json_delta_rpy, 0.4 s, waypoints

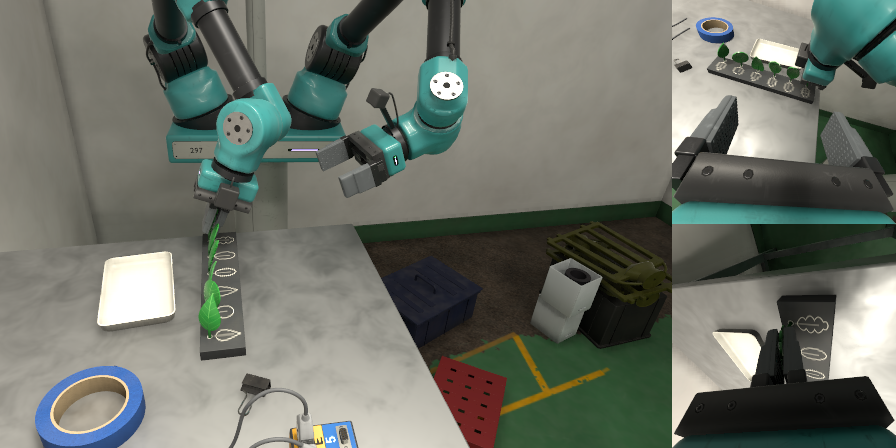R 658 -78 55, 4 -38 -93, -8 92 -38, 5. L 681 132 163, 23 -91 -34, -97 -25 0, 94. Camera 1424 16 504, -85 14 -51, 13 99 5

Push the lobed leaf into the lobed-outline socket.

{"right": {"position": {"x": 0.0, "y": 0.1, "z": -1.7}, "rotation": {"roll": 0.1, "pitch": -0.1, "yaw": 0.1}, "grip": 0.23}, "left": {"position": {"x": 0.1, "y": 0.0, "z": 0.0}}}
